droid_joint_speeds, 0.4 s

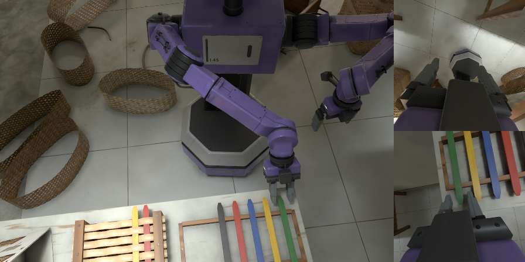R joints 118 -17 57 58 -59 -65 83, 615 155 839, 56 9 -82, 16 -99 0, 38. L joints 156 74 45 122 72 122 -161, 388 311 899, 0 0 -100, 30 -95 0, 94. Torso joints 549. Base. Camera 938 -30 1835, -47 -7 -88, -6 100 -5

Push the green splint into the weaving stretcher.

[-0.06, -0.03, -0.04, -0.06, -0.01, 0.04, -0.03, 0.60, 0.00, 0.00, 0.00, 0.00, 0.00, 0.00, 0.00, 0.00, 0.000, 0.000, 0.000, 0.000]
